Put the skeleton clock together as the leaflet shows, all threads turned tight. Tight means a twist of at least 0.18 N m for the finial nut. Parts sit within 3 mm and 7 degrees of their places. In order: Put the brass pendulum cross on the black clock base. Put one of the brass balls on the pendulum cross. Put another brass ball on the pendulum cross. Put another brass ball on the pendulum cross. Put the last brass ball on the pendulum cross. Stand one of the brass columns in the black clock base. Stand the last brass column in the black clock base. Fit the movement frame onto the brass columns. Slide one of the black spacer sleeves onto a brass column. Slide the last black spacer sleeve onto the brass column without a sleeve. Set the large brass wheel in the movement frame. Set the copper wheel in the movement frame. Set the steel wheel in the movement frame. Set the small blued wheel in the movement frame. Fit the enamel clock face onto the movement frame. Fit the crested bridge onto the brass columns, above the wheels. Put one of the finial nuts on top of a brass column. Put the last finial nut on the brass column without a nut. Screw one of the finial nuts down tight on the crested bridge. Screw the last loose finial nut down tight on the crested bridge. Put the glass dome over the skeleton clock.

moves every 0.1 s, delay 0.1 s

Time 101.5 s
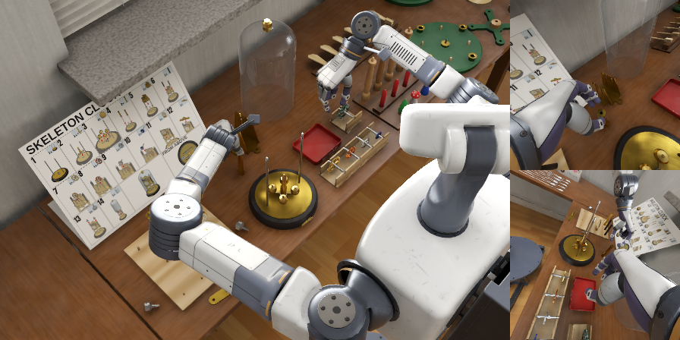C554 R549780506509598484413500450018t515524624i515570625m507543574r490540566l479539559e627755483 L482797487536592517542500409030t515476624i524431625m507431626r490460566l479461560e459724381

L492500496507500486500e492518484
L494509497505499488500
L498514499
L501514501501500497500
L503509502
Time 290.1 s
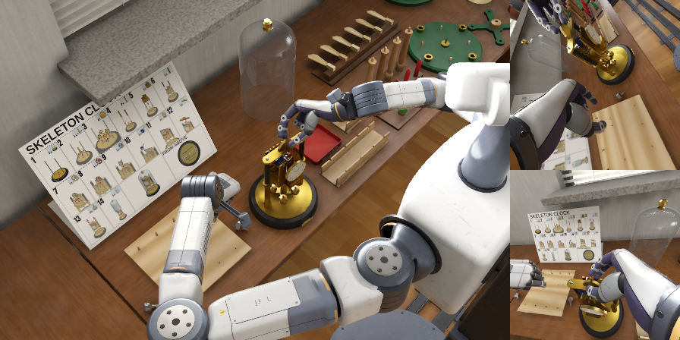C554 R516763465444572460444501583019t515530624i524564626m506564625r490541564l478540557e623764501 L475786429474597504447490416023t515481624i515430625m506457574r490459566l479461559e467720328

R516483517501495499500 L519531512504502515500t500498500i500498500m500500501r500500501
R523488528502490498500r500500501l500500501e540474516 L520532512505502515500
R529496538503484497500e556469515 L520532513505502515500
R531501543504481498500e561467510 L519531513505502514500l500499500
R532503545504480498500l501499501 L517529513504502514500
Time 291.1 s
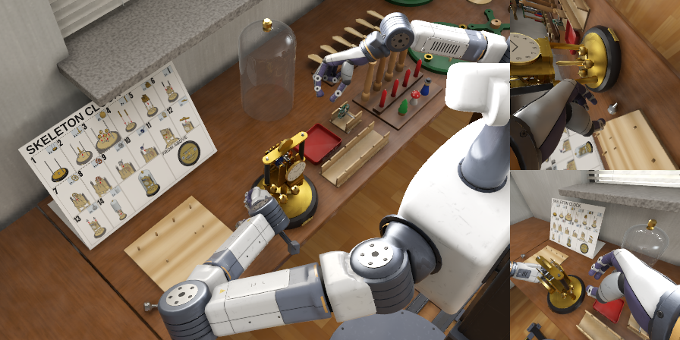C554 R542759498471580447412499548019t515530624i524564626m506564625r490540566l479539560e658742507 L489814440439577518450480416020t515478624i515428625m506457575r490460566l479461560e467740345

R516502521502489498500 L496510501
R511502514502493499500 L498506500
R506501508501496500500
R503501504501498499500
R501500502 L500500500
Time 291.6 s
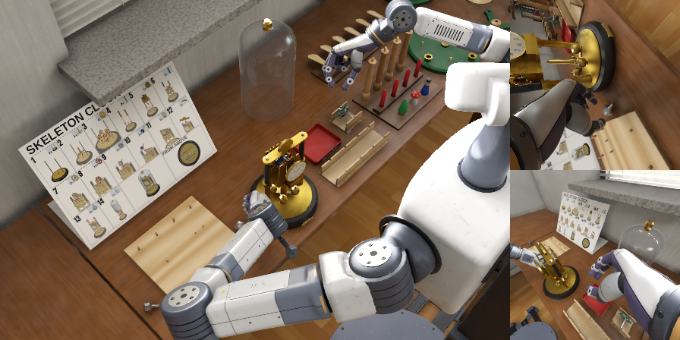C554 R549760506479582446407500536019t515530624i524564626m506564625r490540566l479539560e661740506 L488817441439577518450480416020t515478624i515428625m506457575r490460566l479461560e468743346

hold
R500501500
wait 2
L497508501
L493515502499499501500
R500500500 L492519502
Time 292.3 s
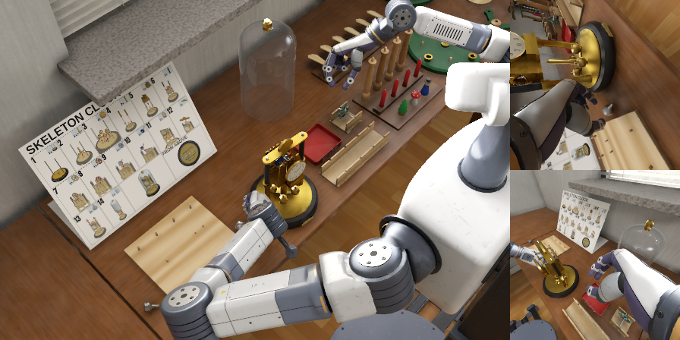C554 R550760506480582446406500535019t515530624i524564626m506564625r490540566l479539560e660740507 L488818441439577518450480416020t515478624i515428625m506457575r490460566l479461560e468743346

L493517501
L495514501
L497511501
L498507501
hold
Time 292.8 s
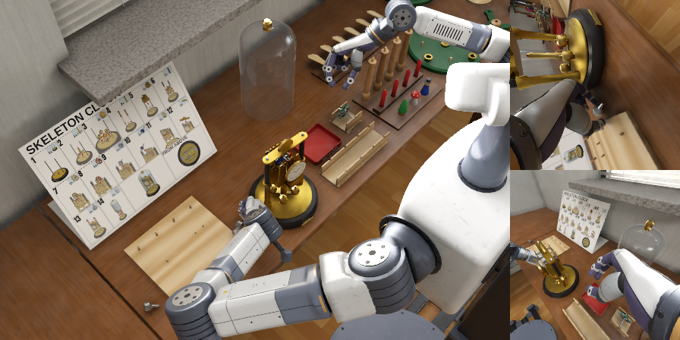C554 R550760506480582446406500535019t515530624i524564626m506564625r490540566l479539560e660740507 L485826441438577517451478416020t515478624i515428625m506457575r490460566l479461560e469747347

hold
Lt500495500i500504501
Li500509501
Li500504500
Lt500496500i500506500
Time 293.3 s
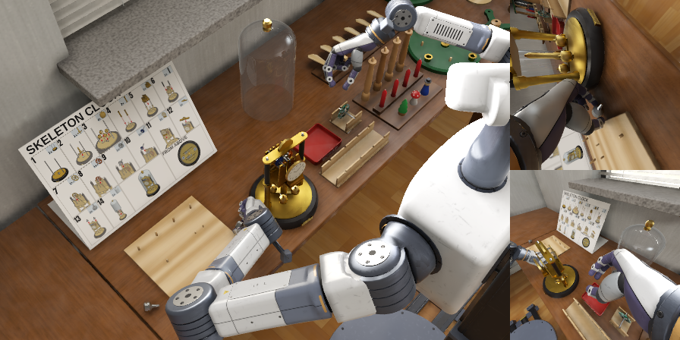C554 R550760506480582446406500535019t515530624i524564626m506564625r490540566l479539560e660740507 L485826442438577517450479416014t515474624i515434626m506457575r490460566l479461560e469747347

L499501499t500499500i500504499
Lt501495499i501509498m500500498r500500499l500500499
Lt502490497i502512496m500500497r500500497l501500497
Lt502492498i501508498m500500497
L499500500t502491498i501508498m500500497r500500497l501499497
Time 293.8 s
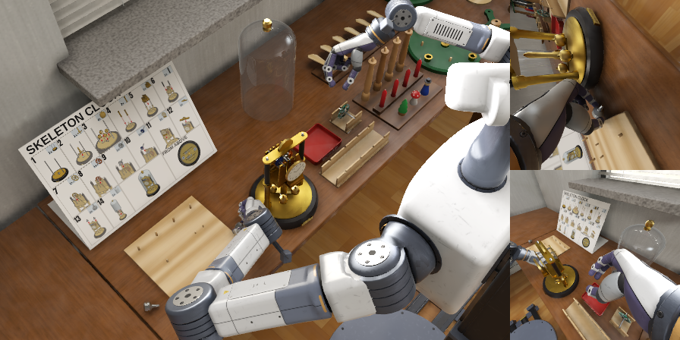C554 R550760506480582446406500535019t515530624i524564626m506564625r490540566l479539560e660740507 L485827441438577517451478416011t514474624i515438625m506456572r490460564l479461558e469747347

L500495500t502495499i501504499m500500497r500500497
L500490500m500500497l500500498
L500486500m500500497r500499498l500500498
L500486500t500495499i500505499m500500497e496489500
L500489500
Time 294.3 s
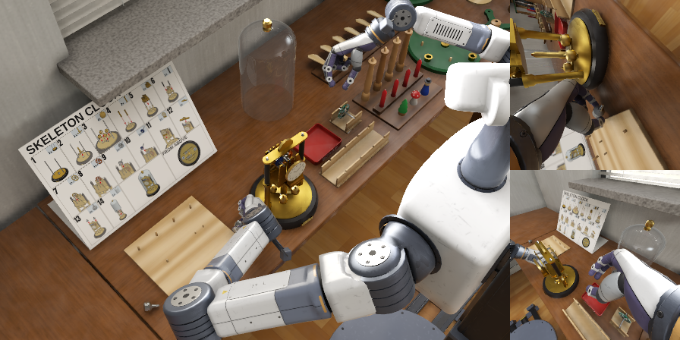C554 R550760506480582446406500535019t515530624i524564626m506564625r490540566l479539560e660740507 L484823441438577517450479416012t516474624i516437626m506456568r490459560l479460554e469746347

L500493501t500493499i500507498r500499499
Li501508498m500499498r499499498l500499499
L500499500t500491498i501509497l500499498
Lt501490497i502510497m500499498r500499498
Lt501489497i502511497m500500498r500499498l500499498
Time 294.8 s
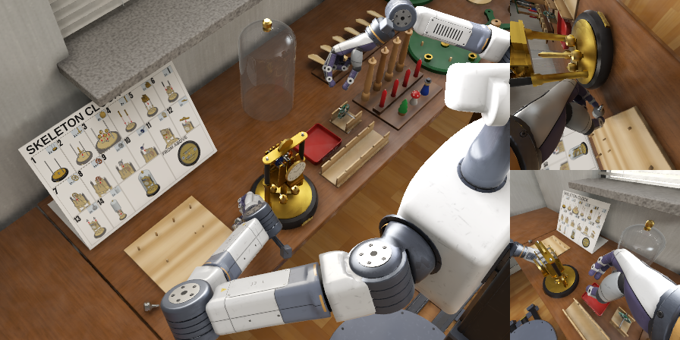C554 R550760506480582446406500535019t515530624i524564626m506564625r490540566l479539560e660740507 L484820441438577517450478416012t515473624i515437625m507455565r490458558l478459553e468743347

Lm500500498r500499498
hold
hold
L496490501499499495500
L493481503499497491500
L491471509498495486500
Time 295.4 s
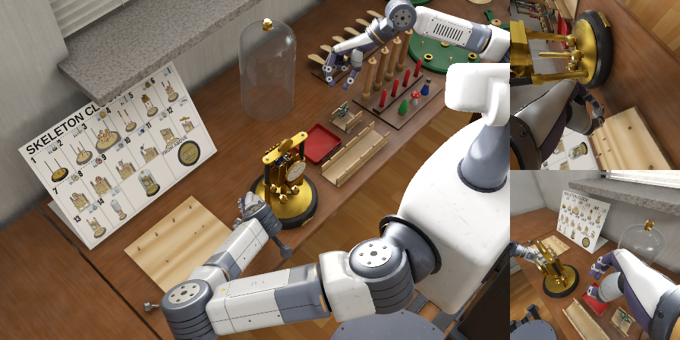C554 R550760506480582446406500535019t515530624i524564626m506564625r490540566l479539560e660740507 L484820441440578516450479416012t515473624i516437626m507455563r490457556l478458551e467742347

L494470514497494483500
L495467520497493482500
L499469524497493481500
L501469528497493481500
L502470529497493481500
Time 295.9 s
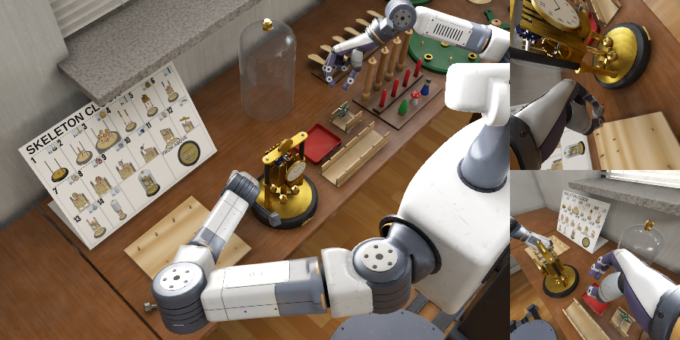C554 R550760506480582446406500535019t515530624i524564626m506564625r490540566l479539560e660740507 L482806448462592507455488412012t515473624i516437626m507455563r490457556l478458551e464730351

L503471530497493481500
L503472530497493480500
L505472530497493480500
L508472528497493481500e502494523
L511473525497493481500
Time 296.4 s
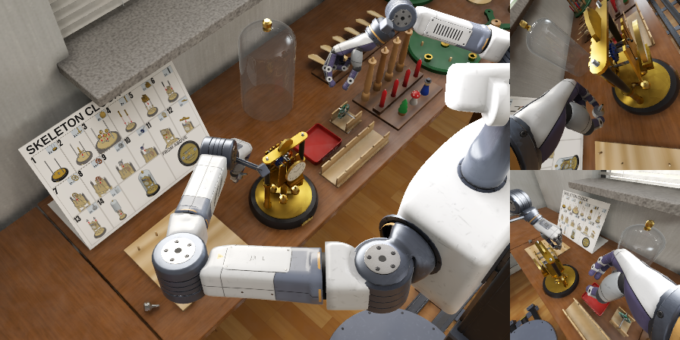C554 R550760506480582446406500535019t515530624i524564626m506564625r490540566l479539560e660740507 L485792463493600499463497407012t515473624i516437626m507455563r490457556l478458551e464726362

L514473522497493481500
L517474519497493481500
L520475517497493481500
L522476514497493481500
L526476511497493481500
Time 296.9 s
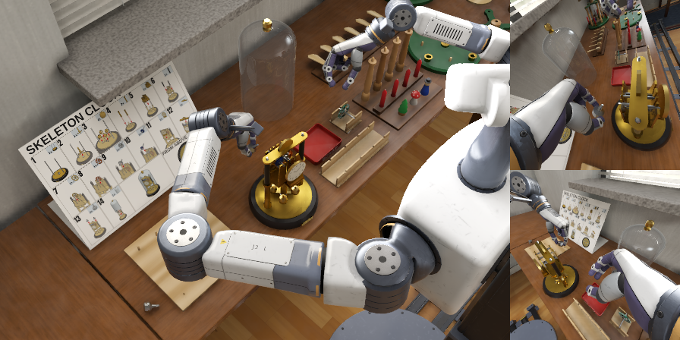C554 R550760506480582446406500535019t515530624i524564626m506564625r490540566l479539560e660740507 L493779473525597495474502404012t515473624i516437626m507455563r490457556l478458551e466725372

L528476509497493480500
L530477508497493480500e502502507
L529478507497493481500e502501506
L529479506497493481500e501501502
L529483502497493481500
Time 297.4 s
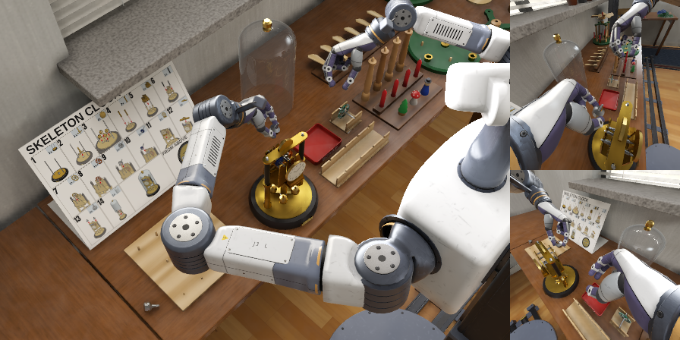C554 R550760506480582446406500535019t515530624i524564626m506564625r490540566l479539560e660740507 L508767478555583495486503401012t515473624i516437626m507455563r490457556l478458551e467726375

L529488498497494482500
L525494492497494484500
L520501487498495487500
L513507488499497491500
L507509492
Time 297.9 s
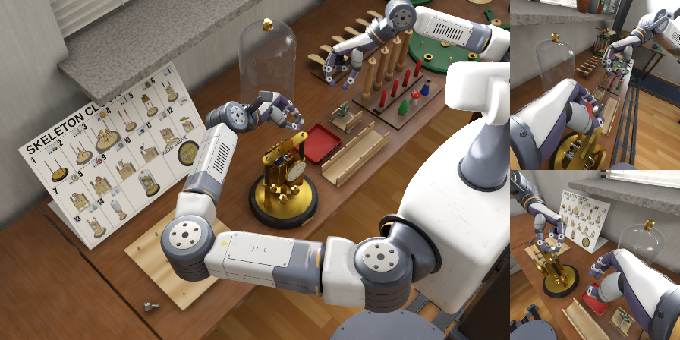C554 R550760507480582446406500535019t515530624i524564626m506564625r490540566l479539560e660740507 L522761476577564498497500400012t515473624i516437626m507455563r490457556l478458551e467730372

L502509497500499498500
L500506500
hold
L500501500
hold
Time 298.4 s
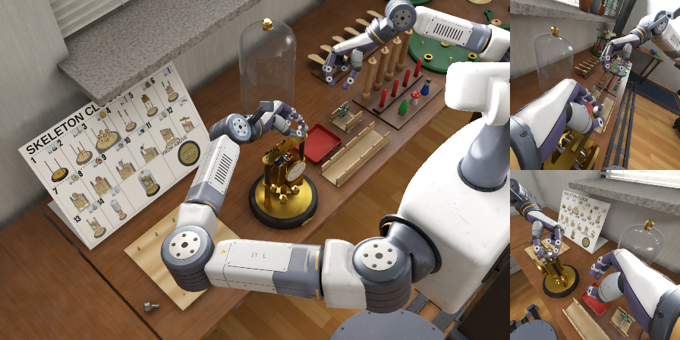C554 R550760507480582446406500535019t515530624i524564626m506564625r490540566l479539560e660740507 L524764474580560499499500400012t515473624i516437626m507455563r490457556l478458551e467733370

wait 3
L500501500500500501500
L500501499
L500502499500500502500
L500502499
L500503500
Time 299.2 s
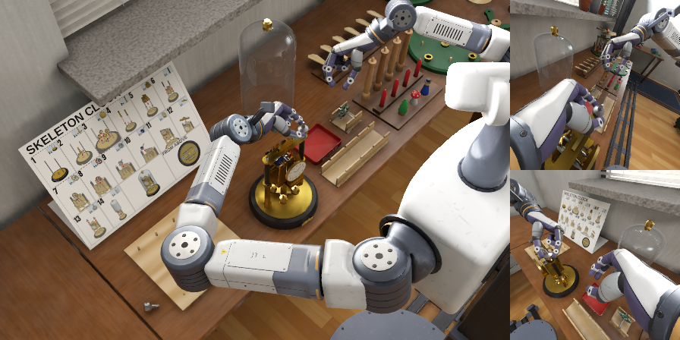C554 R550760506480582446406500535019t515530624i524564626m506564625r490540566l479539560e660740507 L523765474579562499499500400012t515473624i516437626m507455563r490457556l478458551e467733369

L500504500
L500505500
L500504500
hold
hold
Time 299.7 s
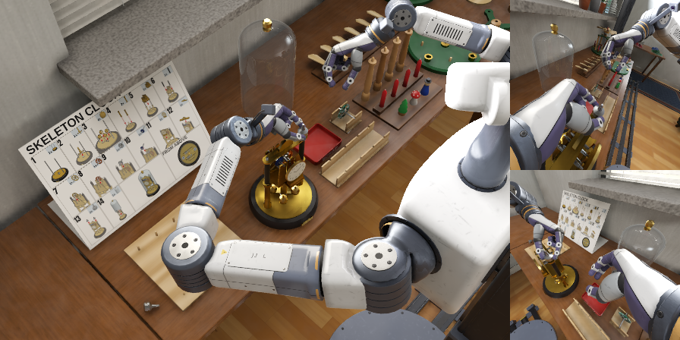C554 R550760507480582446406500535019t515530624i524564626m506564625r490540566l479539560e660740507 L523767474578562499499500400012t515473624i516437626m507455563r490457556l478458551e467734370

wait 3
Lt500495499i500506499
Lt500501500i500501500
Lt500502500i500498500
Lt500504500i500496500
Lt500506500i500492499m500500502r500501502l500501501
Lt500504500m500501506r500500504l501502505
L500500500t500501501i500496500r500501504l500501503
Lt500499500m500500506r500503504l501501505
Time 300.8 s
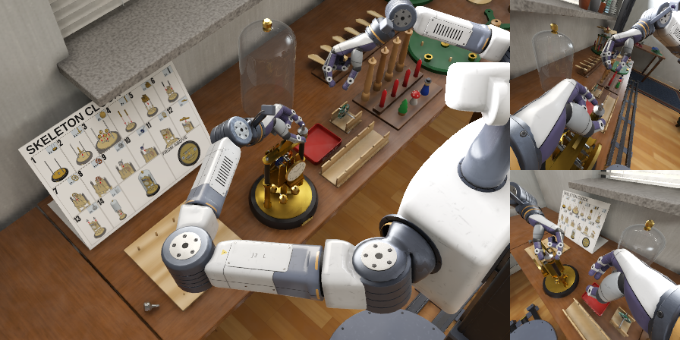C554 R550760506480582446406500535019t515530624i524564626m506564625r490540566l479539560e660740507 L523767474578562499499500400021t515479624i515429625m507456565r490458558l478459553e467734370

L500499500t500499500m500500506r500502504l501501504
L499497500r500502503
L497493500r500500502l500501502
L495491500r500500502
L493487500t500501500l500500501
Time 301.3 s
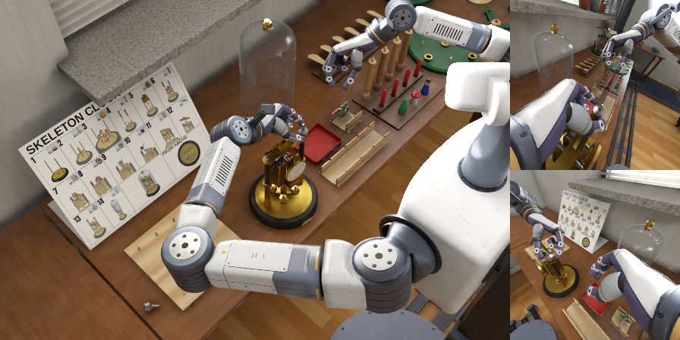C554 R550760506480582446406500535019t515530624i524564626m506564625r490540566l479539560e660740507 L523766474578562499499500400021t515478624i515428626m507456573r490460564l479461558e467734369

L490482499e497488497
L482481493500500501500m500500501r500499501
L473486482500500503500
L465493471500499504500r500500501
L461500463500498505500
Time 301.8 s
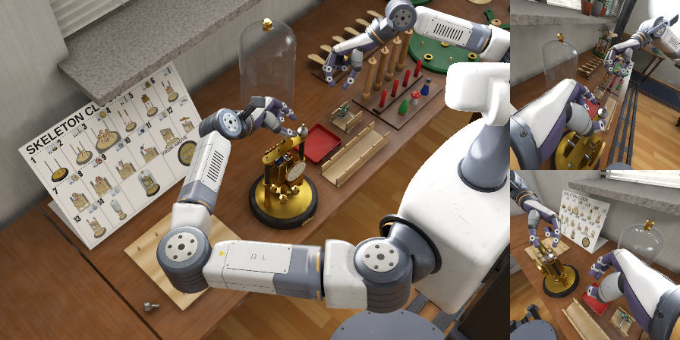C554 R550760507480582446406500535019t515530624i524564626m506564625r490540566l479539560e660740507 L516759471577564499499500400021t515479624i515428626m507456574r490460566l479461559e465729365

L458504459499498506500e497493457
L458506458499498507500e500493456
L458505458499499507500e502494458
L458506458499499507500e504495460
L457507458499499506500e505496463
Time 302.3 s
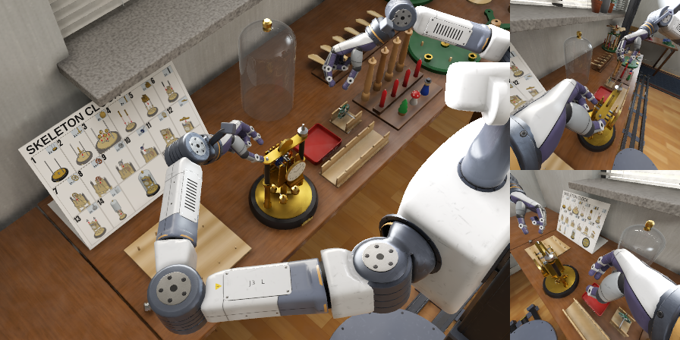C554 R550760507480582446406500535019t515530624i524564626m506564625r490540566l479539560e660740506 L496760452570571501502500400021t515479624i515428626m507456574r490460566l479461559e464727345

L457507459500498506500e506495466
L459511459500498506500
L459514459499498507500
L461519460499499507500
L462524462499499507500
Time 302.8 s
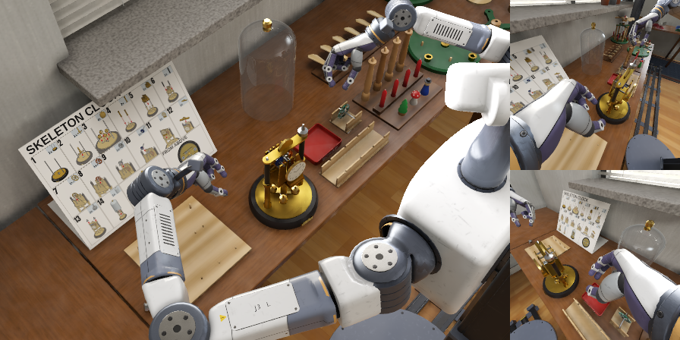C554 R550760506480582446406500535019t515530624i524564626m506564625r490540566l479539560e660740507 L474765432562578503506500400021t515479624i515428626m507456574r490460566l479461559e467725328

L464530464499498507500
L464532466499498507500
L465535466499498507500e506501487
L466535466500498507500
L466535466500498507500
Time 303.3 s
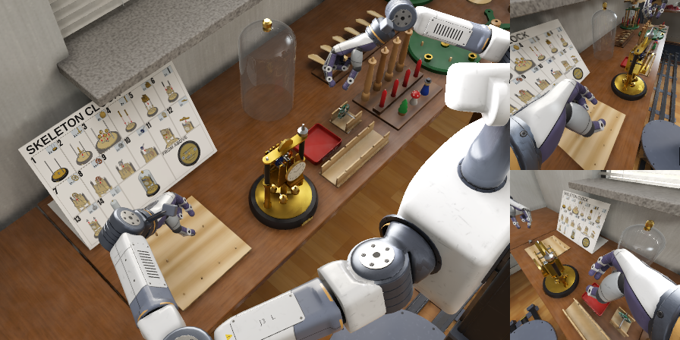C554 R550760506480582446406500535019t515530624i524564626m506564625r490540566l479539560e660740507 L456779414552585504509499400021t515479624i515428626m507456574r490460566l479461559e471727319

L466535466499498507500
L465535466499498507500
L465535466499498507500
L466534467500498506500
L467534468499498506500
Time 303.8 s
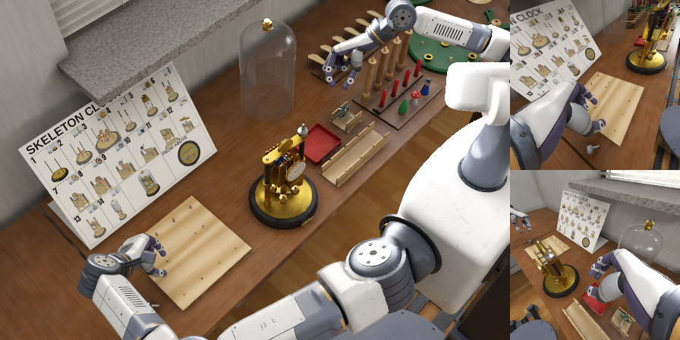C554 R550760506480582446406500535019t515530624i524564626m506564625r490540566l479539560e660740507 L438797397542591505512500401021t515479624i515428626m507456574r490460566l479461559e473730316

L472533472499499506500e498509508
L479531478499499505500
L488526486500499504500
L496521493
L500514498
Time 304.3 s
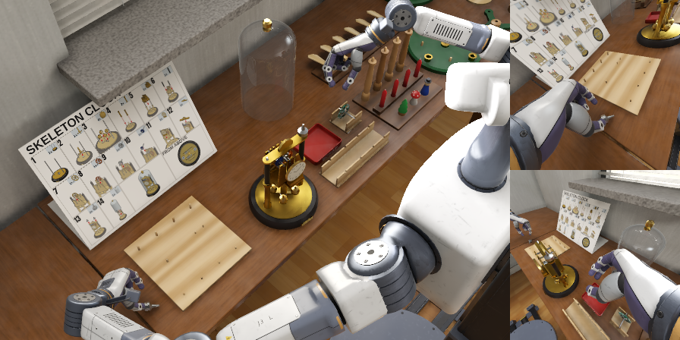C554 R550760507480582446406500535019t515530624i524564626m506564625r490540566l479539560e660740507 L426813385535594505515500401021t515479624i515428626m507456574r490460566l479461559e472735319

L501508501
L501504501
hold
hold
hold
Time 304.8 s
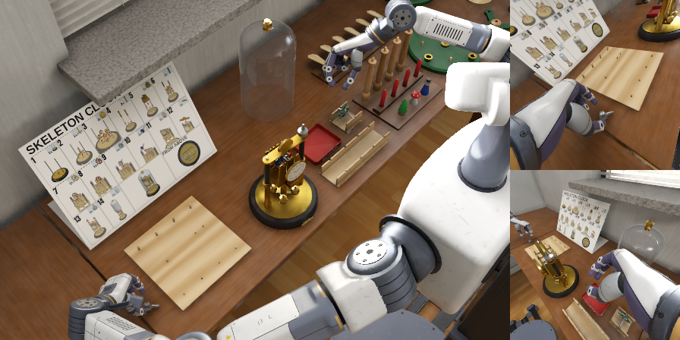C554 R550760507480582446406500535019t515530624i524564626m506564625r490540566l479539560e660740507 L426817385534594505515500401021t515479624i515428626m507456574r490460566l479461559e472737320

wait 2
L501509500500501500500
L503517499499501500500
L504521499
L503518500
L502515500
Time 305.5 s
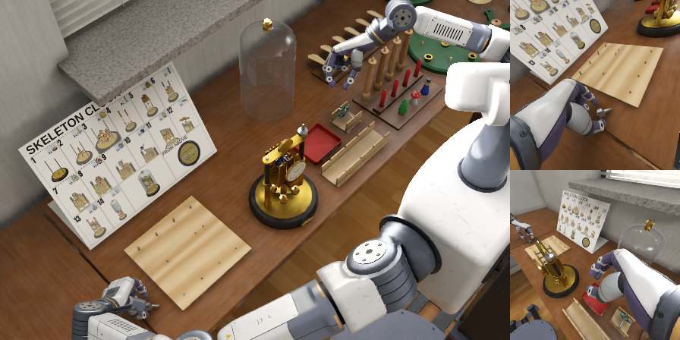C554 R550760506480582446406500535019t515530624i524564626m506564625r490540566l479539560e660740507 L427822384534594504514499401021t515479624i515428626m507456574r490460566l479461559e472739322

L502512500
hold
hold
L500500500
Lt500490500i500506500
hold
